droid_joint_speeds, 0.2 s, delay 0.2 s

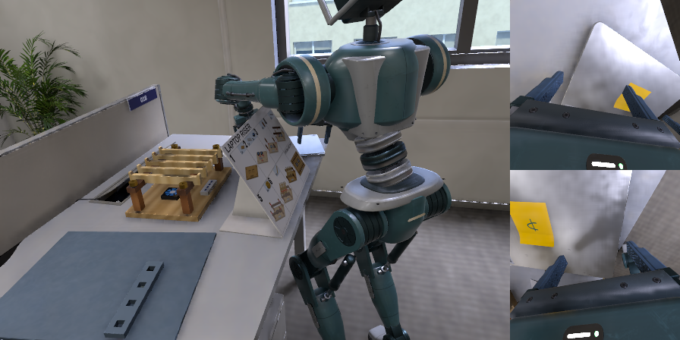R joints 70 35 -88 103 -106 75 -100, 437 -86 42, 4 17 -98, -20 -96 -17, 110. L joints 85 16 -106 51 107 -70 19, 593 112 51, -4 -17 -98, -20 -96 17, 110. Torso joints 346. Base. Camera -755 716 605, 83 -36 -43, -44 -89 -9

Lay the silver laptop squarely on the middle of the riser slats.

[-0.07, -0.06, -0.04, -0.11, -0.06, -0.07, -0.03, 0.00, -0.09, -0.05, 0.00, -0.07, -0.03, 0.06, -0.02, 0.00, 0.000, 0.000, 0.000, 0.00]
